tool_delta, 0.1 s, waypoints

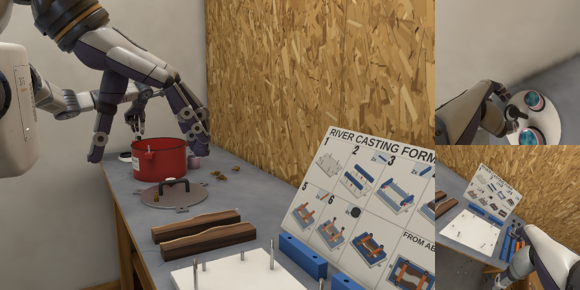R -84 103 404, 0 100 0, 95 0 30, 96, tips 15 -12 123, 21 106 124, 4 106 125, -13 107 122, -28 104 102. L -369 323 1602, 0 100 1, 61 1 -79, 50, tips 15 -14 124, 24 -79 125, 6 -80 125, -10 -40 66, -21 -39 60. Camera 450, 0 24 97, 100 2 0

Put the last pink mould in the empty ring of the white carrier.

R499500500500500500500 L496500499499499497501t500501500i500499500m500500500r500500500l500500500
